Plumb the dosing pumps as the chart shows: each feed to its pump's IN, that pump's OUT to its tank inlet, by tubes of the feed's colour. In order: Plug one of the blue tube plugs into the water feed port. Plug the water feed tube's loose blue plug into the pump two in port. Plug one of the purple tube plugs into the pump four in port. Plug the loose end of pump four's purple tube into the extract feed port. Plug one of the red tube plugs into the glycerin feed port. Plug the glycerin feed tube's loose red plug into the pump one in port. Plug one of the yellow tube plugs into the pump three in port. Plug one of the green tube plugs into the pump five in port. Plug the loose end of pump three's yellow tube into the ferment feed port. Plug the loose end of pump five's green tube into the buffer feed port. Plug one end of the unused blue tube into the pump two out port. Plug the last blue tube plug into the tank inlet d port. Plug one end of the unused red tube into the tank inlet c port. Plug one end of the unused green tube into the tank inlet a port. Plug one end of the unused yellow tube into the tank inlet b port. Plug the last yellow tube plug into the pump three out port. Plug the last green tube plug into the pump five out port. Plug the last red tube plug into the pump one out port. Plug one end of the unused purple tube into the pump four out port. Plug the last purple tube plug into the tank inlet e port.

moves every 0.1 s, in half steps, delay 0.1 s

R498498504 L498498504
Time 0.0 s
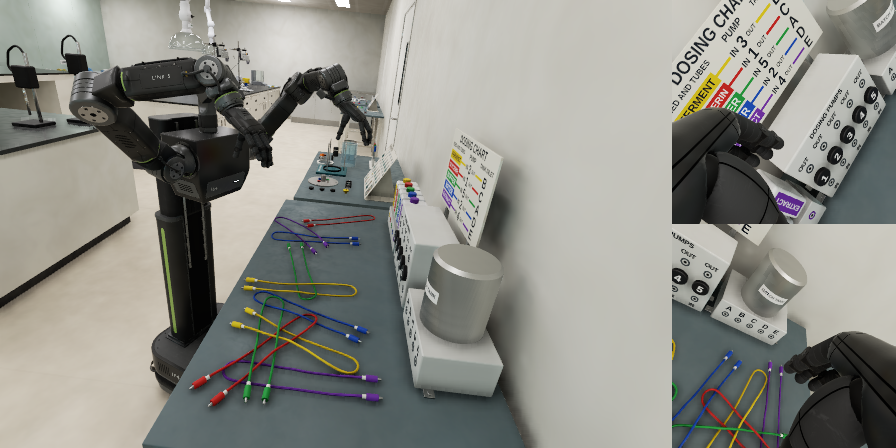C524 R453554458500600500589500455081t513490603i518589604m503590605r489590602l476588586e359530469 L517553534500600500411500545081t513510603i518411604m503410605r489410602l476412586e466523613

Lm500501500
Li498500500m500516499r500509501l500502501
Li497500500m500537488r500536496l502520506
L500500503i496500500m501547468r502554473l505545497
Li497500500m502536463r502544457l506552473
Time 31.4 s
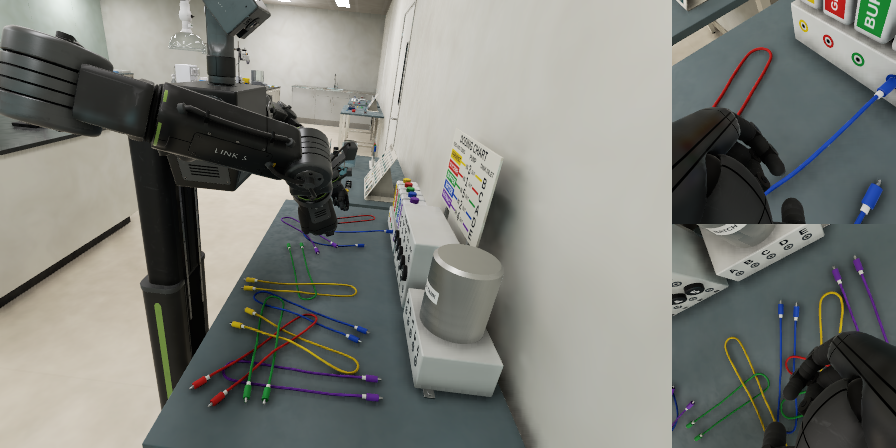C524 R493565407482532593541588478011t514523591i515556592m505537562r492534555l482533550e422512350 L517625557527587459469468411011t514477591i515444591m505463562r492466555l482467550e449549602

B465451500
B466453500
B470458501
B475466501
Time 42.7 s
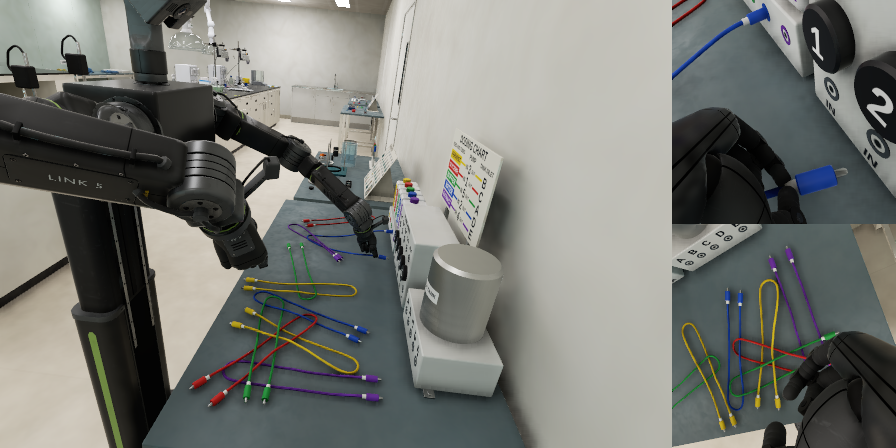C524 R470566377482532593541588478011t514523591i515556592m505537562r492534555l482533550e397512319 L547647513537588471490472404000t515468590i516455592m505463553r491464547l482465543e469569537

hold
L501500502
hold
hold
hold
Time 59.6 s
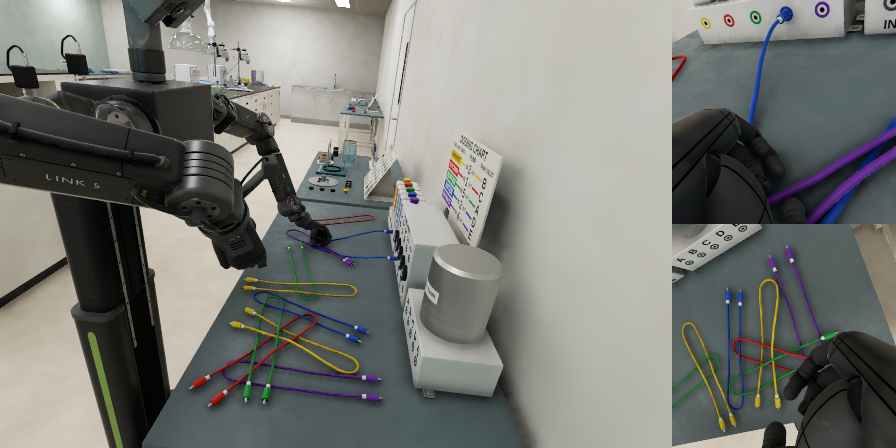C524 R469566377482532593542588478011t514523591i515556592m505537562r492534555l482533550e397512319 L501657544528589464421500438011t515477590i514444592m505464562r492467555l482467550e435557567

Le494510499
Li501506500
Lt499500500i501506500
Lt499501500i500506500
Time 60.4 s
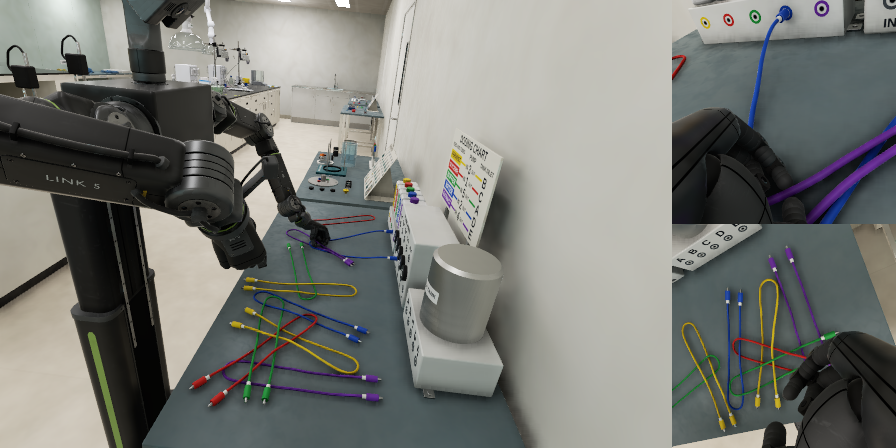C524 R469566377482532593542588478011t514523591i515556592m505537562r492534555l482533550e397513319 L500657544528589465421500438004t515477590i516457592m506464562r492467555l482467550e434557567

Lt500494498i501504497m500500499r500499499
Lt501489497i502508495m500500497r500500498l501500498
Lt500487495i502510493
L500506500t500488495i502510493m500500497r500500498
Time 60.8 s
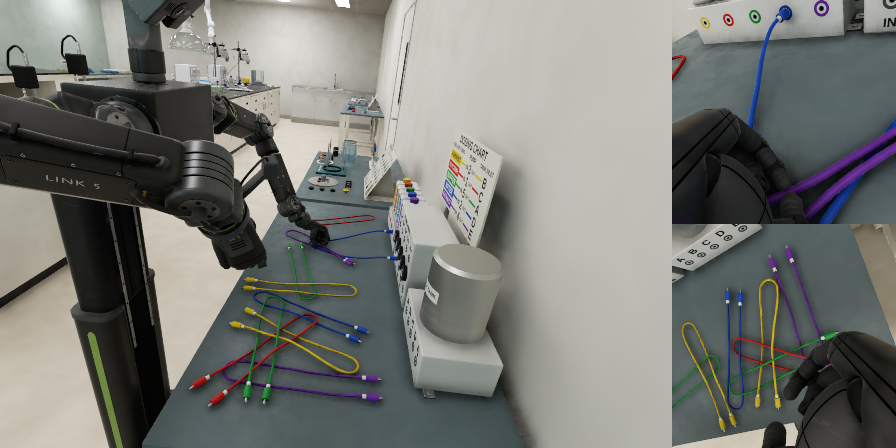C524 R469566377482532593542588478011t514523591i515556592m505537562r492534555l482533550e397513319 L500657544528589465421500438000t515474590i516459591m506463560r492466554l482467549e434558567

Lt501488495i503511492m500500497r500500498l501500498
Lr500500498e494510499
Lt501488495m500500497r500500498l500500498
Lr500500498l500500498
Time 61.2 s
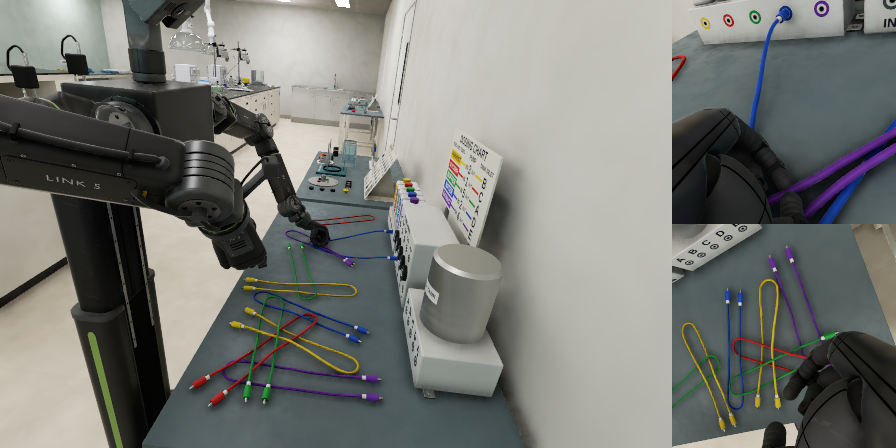C524 R469566377482532593542588478011t514523591i515556592m505537562r492534555l482533550e397513319 L501657544528589465421500438000t515473590i516459591m506463557r492466553l483467547e434558567

Lm500500497r500500498
L499502498r500500498l500500498e494506499
L499494498r500500498e491500501
L497482500m500499499r500500498l500499498
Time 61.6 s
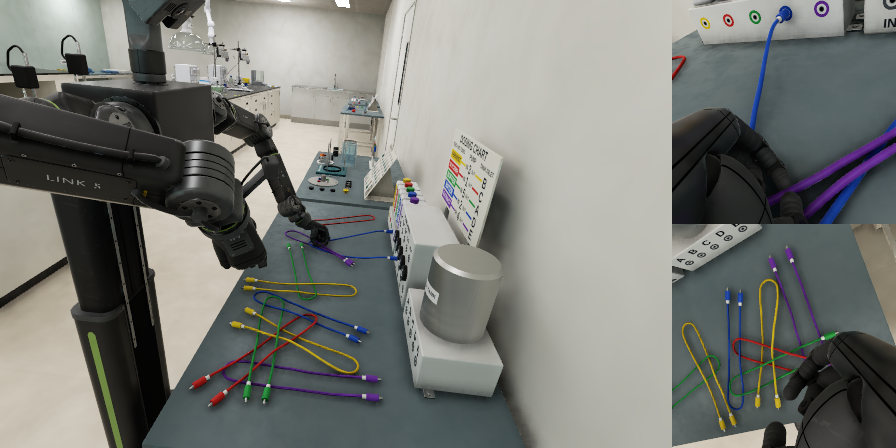C524 R470566377482532593542588478011t514523591i515556592m505537562r492534555l482533550e397513319 L501657544528589465421500438000t515473590i516459591m506463554r491466551l482467545e433558567

L497470500r500500498
L498456501t501487494m500499499r500499498
L497444500i503512491r500499498l500499499
L497450500
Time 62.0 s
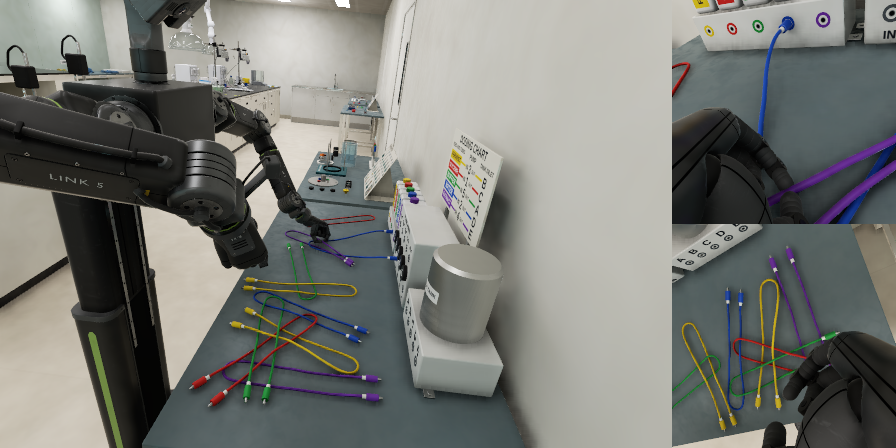C524 R470566377482532593541588478011t514523591i515556592m505537562r492534555l482533550e397512319 L501652544528589465422500438000t515473590i516459591m506462553r492465549l482466543e431556569

Lr500499499
L499486498r500499499
hold
L500498500
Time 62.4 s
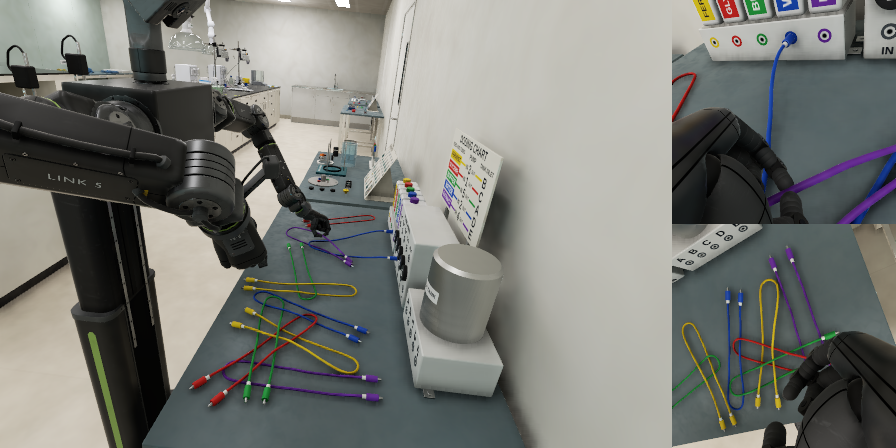C524 R470566377482532593541588478011t514523591i515556592m505537562r492534555l482533550e397512319 L501647544528589465422500438000t515473590i516459591m506462553r492464547l482465542e429551570

hold
hold
hold
hold
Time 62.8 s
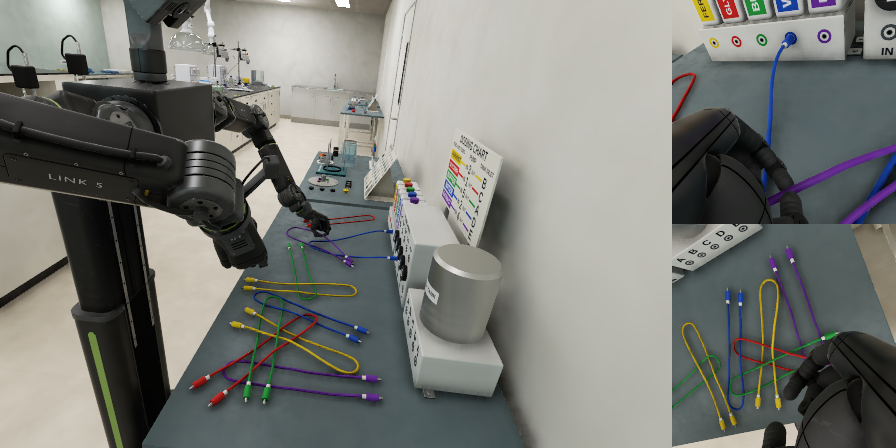C524 R470566377482532593541588478011t514523591i515556592m505537562r492534555l482533550e397512319 L501647544528589465422500438000t515473590i516459591m506462553r492464547l482465542e429551570

hold
L500506503500494500500
L502512506501486502500
L503518508502474503500
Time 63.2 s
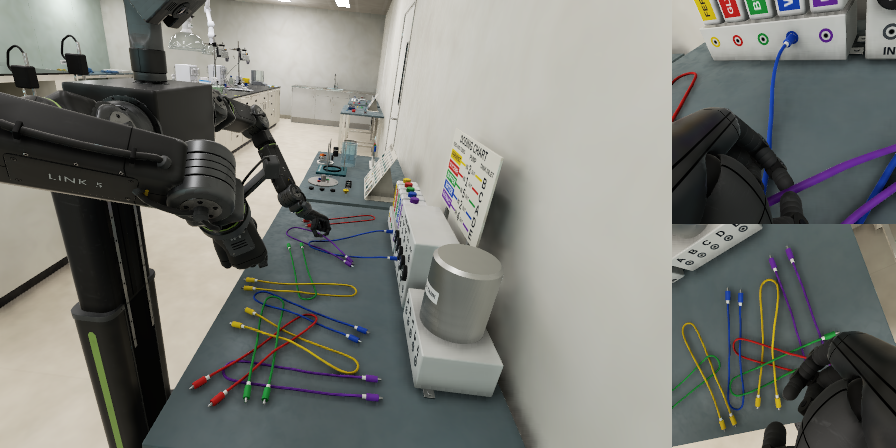C524 R470566377482532593542588478011t514523591i515556592m505537562r492534555l482533550e397512319 L501647544529589465423500437000t515473590i516459591m506462553r492464547l482465542e429552570

L502518506505464504500
L499518506505458504500
L500518503503456505500
L500518503505454507500
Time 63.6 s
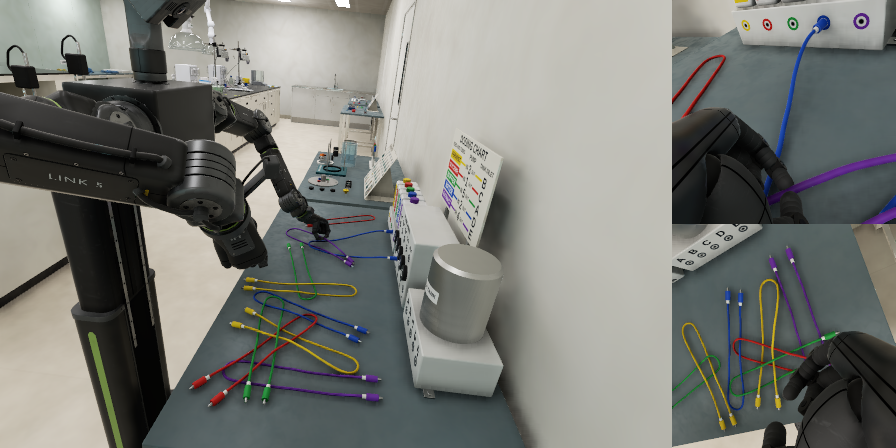C524 R470566377482532593541588478011t514523591i515556592m505537562r492534555l482533550e397512319 L502651545533590473437500422000t515473590i516459591m506462553r492464547l482465542e432555569

L498518501505454507500
L497516500505460507500
L497516500503468505500
L497514500502478503500
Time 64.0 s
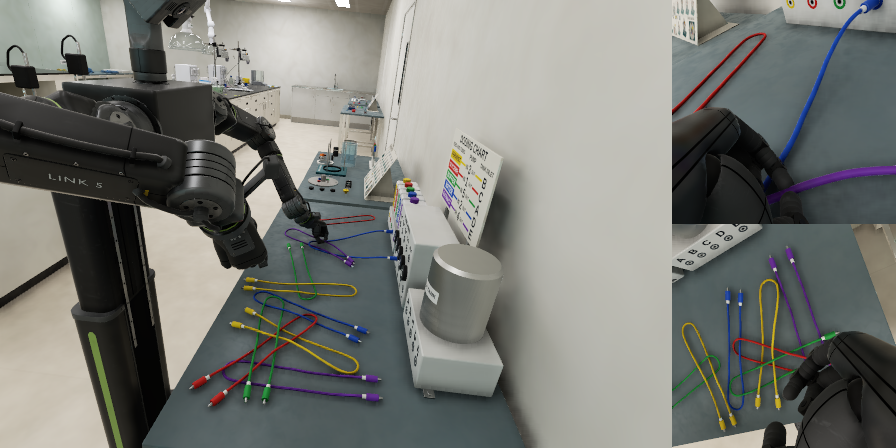C524 R470566377482532593541588478011t514523591i515556592m505537562r492534555l482533550e397512319 L502654546535592484459500409000t515473590i516459591m506462553r492464547l482465542e436560566

L497514500501486502500t501488495i503512492
L496508498t500495500i501503498m500500502r500500501l500500501
L497504495t499510504i498483504m500501504r500501503l501501503
L494498492t498518505i497469505m500503507r500503506l501502506
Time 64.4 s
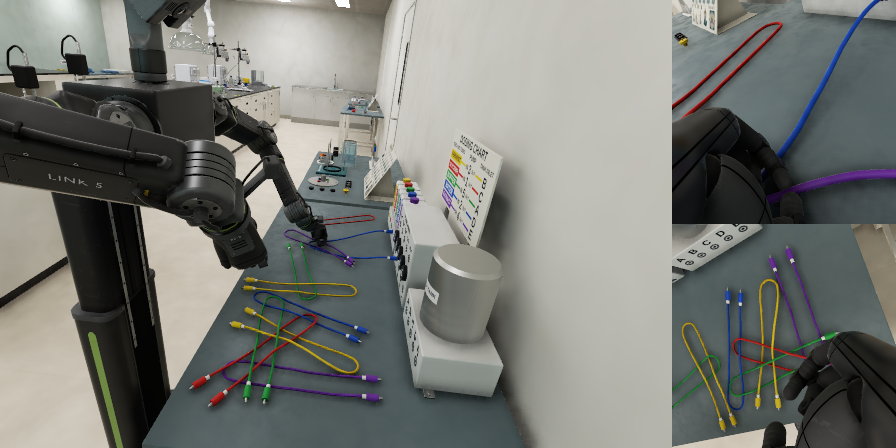C524 R470566377482532593541588478011t514523591i515556592m505537562r492534555l482533550e397512319 L501656546535593488467500406000t515473591i517458592m506462554r492464548l482465543e438563564

L493496490t498523504i496468503m500501507r500502507l500501504e507496500
L493494490t498515501i497481500
L493494490t499509500i499490499m499499503l500500501
L493494490t499505500i499497500l500500501
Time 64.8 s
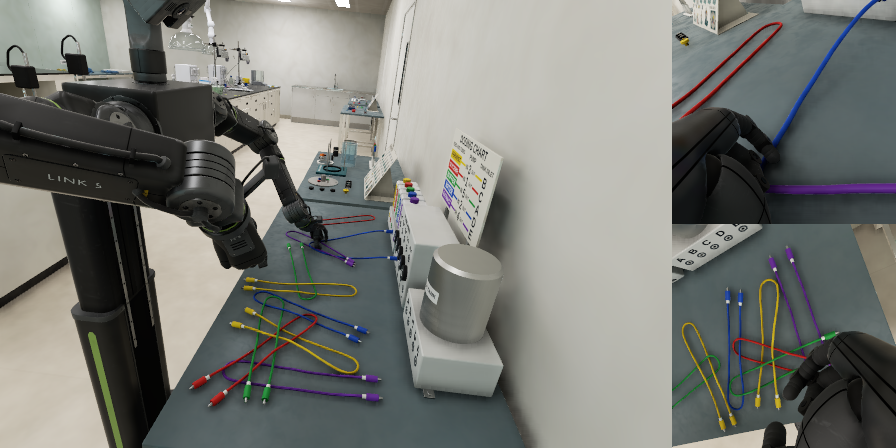C524 R470566377482532593541588478011t514523591i515556592m505537562r492534555l482533550e397512319 L501655544536593488467500406036t513494595i513427596m506464561r492466555l482466548e438563564

L493492490i500498500
L493486490l500500501
L493476490499500498500t500498497i500504497l501501502
L491464487497500492500t501491495i501510496
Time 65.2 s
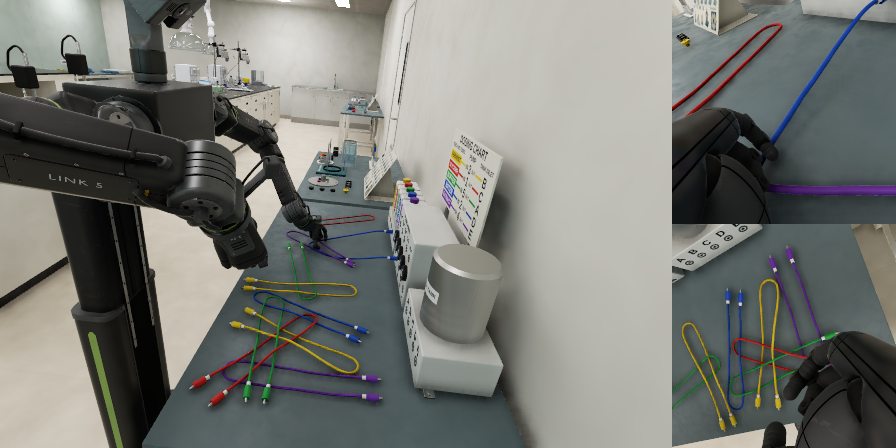C524 R470566377482532593541588478011t514523591i515556592m505537562r492534555l482533550e397512319 L500654543536593488467500406040t512497595i513424596m505464562r492466555l482467549e438563564

L491456487496500488500t501487496i501514497
L489456488496500488500t501486497i501512498
L492464489496500491500t500492499i500506499
L494472495497500492500t500498500i500505500
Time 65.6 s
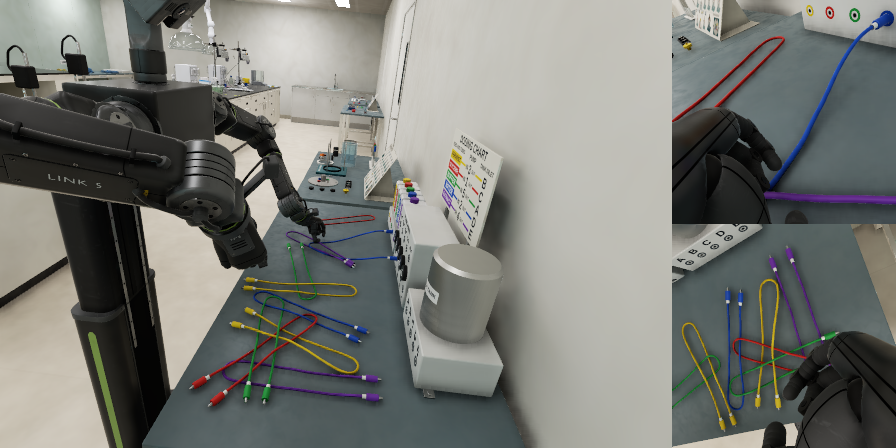C524 R470566377482532593542588478011t514523591i515556592m505537562r492534555l482533550e397512319 L499647540541590486467500406019t514483591i514439592m505464562r492466555l482467550e436560566

L497480495t500501500i500503500
hold
Lt500497500
Lt500499500i500501500
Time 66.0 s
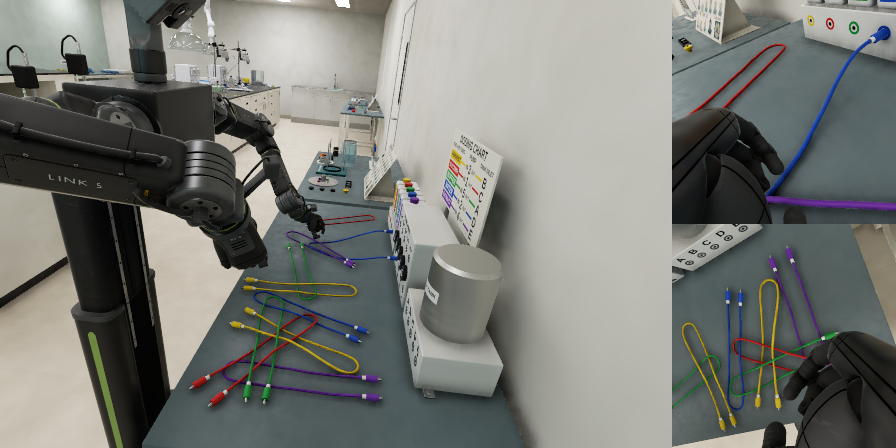C524 R470566377482532593541588478011t514523591i515556592m505537562r492534555l482533550e397512319 L498644540543589485467500406017t514482591i514442592m505464562r492466555l482467550e434558567

Lt501497499i501505498m500500499l500500499
Lt501499500i500501500m501500500l500499500
Lt500497499i500502499
L499488498t500499501i500499501m500500501
L500468497500502500500t500498500i500502500
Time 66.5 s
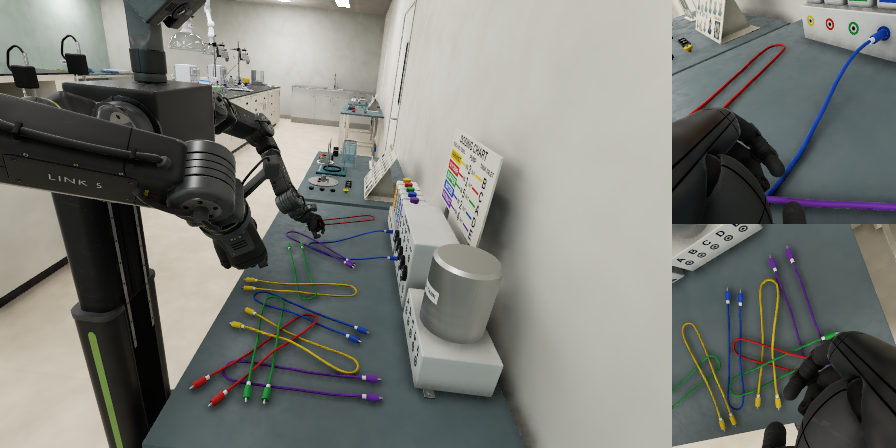C524 R470566377482532593541588478011t514523591i515556592m505537562r492534555l482533550e397512319 L498644539543589485467500406013t514479590i514444591m506464562r492466555l482467550e434558567

L508450487500510500500t501494498i501506498m500500498r500500498l500500498
L522442469500520500500t500499500i500499500m500499500r500500501l500501500
L535454453500532500500r500500501
L546476440500538500500i499497501m500500501r500500501
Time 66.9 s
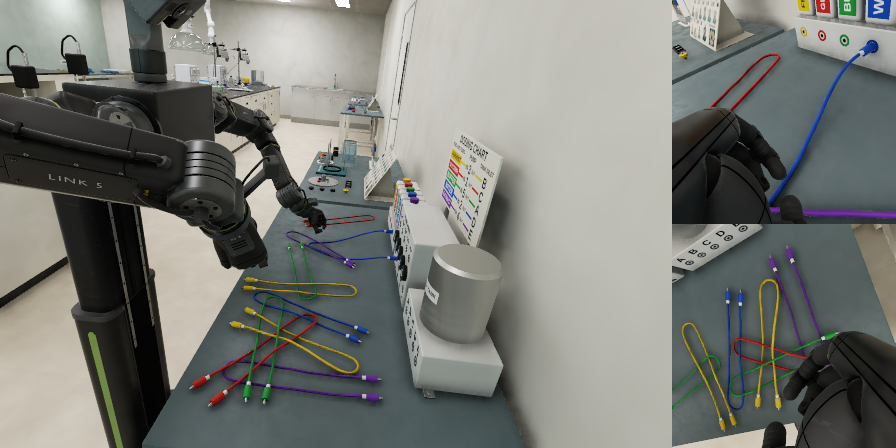C524 R470566377482532593542588478011t514523591i515556592m505537562r492534555l482533550e397512319 L500637537542589483462500407007t515475589i515448590m505464561r492466554l482467549e433554569

L551504437500540500500
L552532436500540500500
L548548444499534498500e544536471
L539556455499524498500
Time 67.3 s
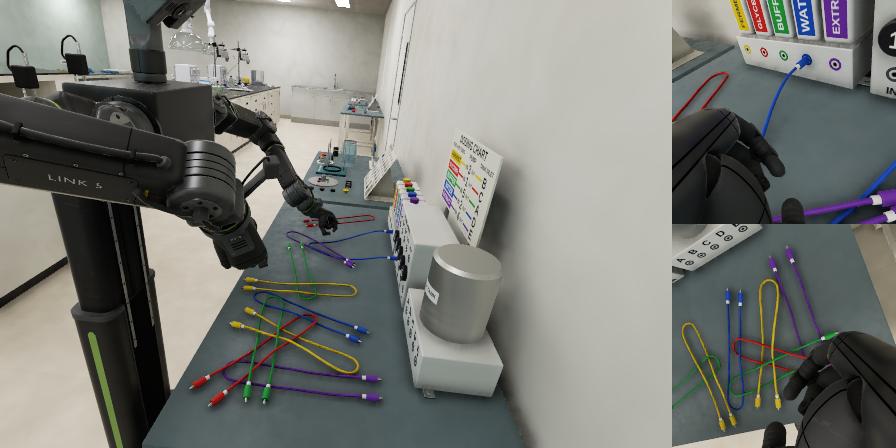C524 R470566377482532593541588478011t514523591i515556592m505537562r492534555l482533550e397513319 L508636527537589474442500418010t514477591i514444591m505463562r492466556l482468550e437557566

L527550469499514498500
L518540480500508500500
L509526489
L502514496
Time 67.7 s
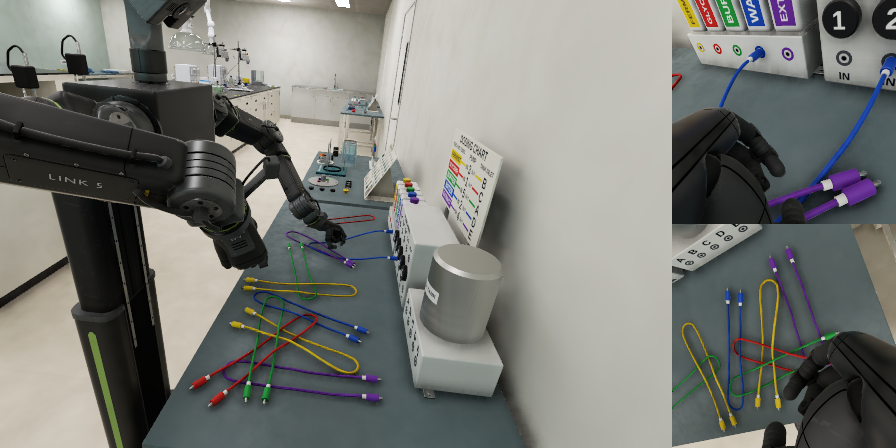C524 R470566377482532593541588478011t514523591i515556592m505537562r492534555l482533550e397512319 L514645520534589470433500426010t514477591i514444591m505463562r492466556l482468550e443563562

hold
hold
hold
L505504494t500497500i500502500
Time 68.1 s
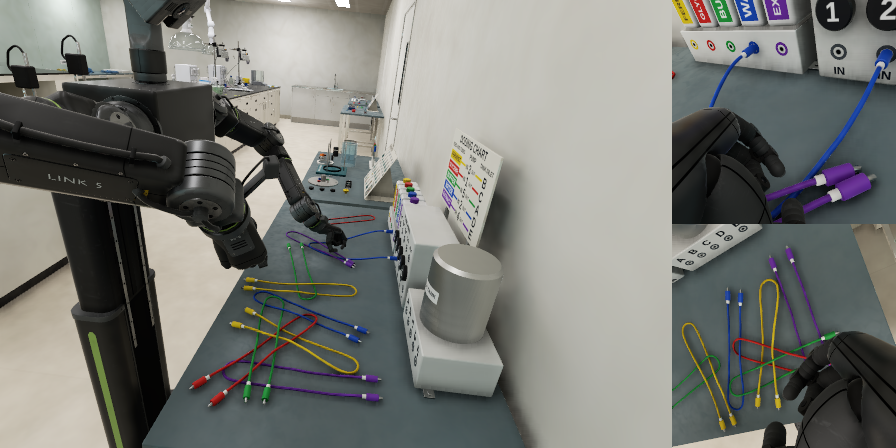C524 R470566377482532593542588478011t514523591i515556592m505537562r492534555l482533550e397512319 L515647519534589470433500426010t514477591i514444591m505463562r492466556l482468550e444564561

L514510485t500498499
L521516478t501494498i501505498m500500498r500500498l500499499
L524522475t501500500i500501500m500500501r500499500l500499500
L523524477501498502500t501497499i501504499m500500499r500500499l500500499
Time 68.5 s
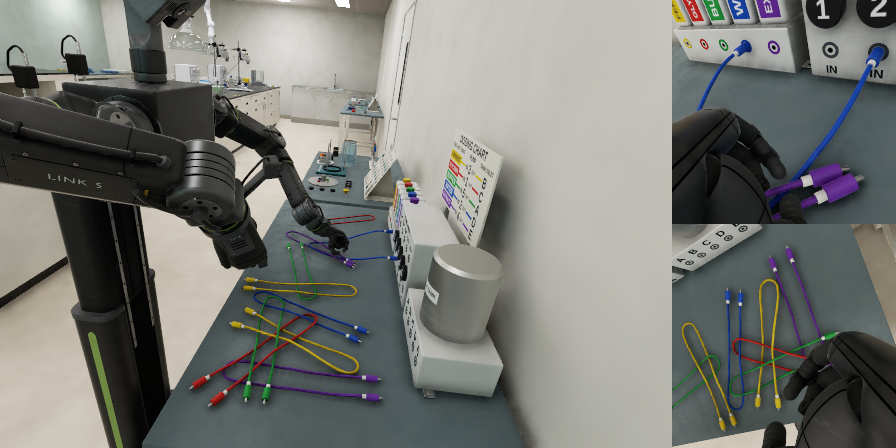C524 R470566377482532593542588478011t514523591i515556592m505537562r492534555l482533550e397512319 L517649517534589470433500426005t515473589i515448590m505464561r492466555l482467549e446566559

L518524480t500501501i500500501m500500501r500500501l500500501
L511522487t500499500i500502500
L503522493t500495498i501506498m500500498r500500498l500500499
L494520495t500500501i500499501m500500501r500500501l501500500
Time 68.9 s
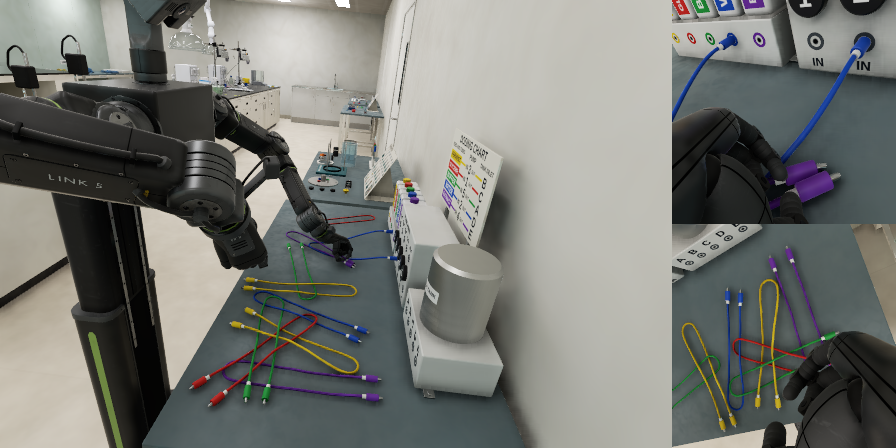C524 R470566377482532593541588478011t514523591i515556592m505537562r492534555l482533550e397512319 L521653514533590470433500425004t515473590i515449591m505464562r492466555l482467550e449570555

L487516489r500500501
L486514488i499495502l500500501
L487512489i499497501
hold
